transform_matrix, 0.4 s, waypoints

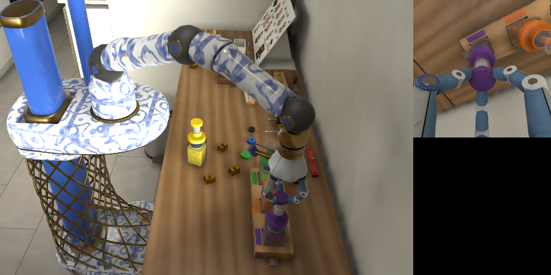R 575 -357 201, 0 0 -100, 81 58 0, 33, tips 0 -25 146, 22 13 147, -20 11 146. Base. Camera 422 -1044 943, -4 77 -63, 100 7 1
matrix: -0.584 0.812 0.002 0.575 0.812 0.584 -0.002 -0.357 -0.003 0.000 -1.000 0.201; gripper: 0.033; thumb: 0.000 -0.025 0.146; index: 0.022 0.013 0.147; middle: -0.020 0.011 0.146
base: 0.000 0.000 0.000

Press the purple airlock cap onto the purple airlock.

matrix: -0.584 0.812 0.003 0.575 0.812 0.584 -0.003 -0.358 -0.004 0.000 -1.000 0.187; gripper: 0.018; thumb: 0.000 -0.013 0.141; index: 0.008 0.002 0.140; middle: -0.008 0.004 0.141
